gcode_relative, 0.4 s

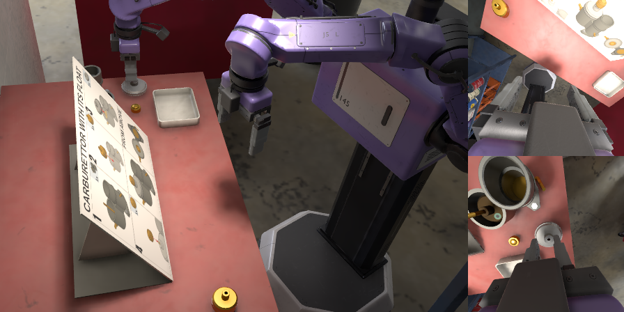R 484 -503 65, 0 0 -100, -43 -90 0, 31. L 490 -25 247, 0 0 -100, 0 -100 0, 94. Base. Camera 984 522 947, -46 -52 -72, -81 58 10

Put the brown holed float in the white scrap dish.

T1 G91 G1 X63.9 Y24.7 Z39.3 A0.0 B-0.1 C0.0 S23.1
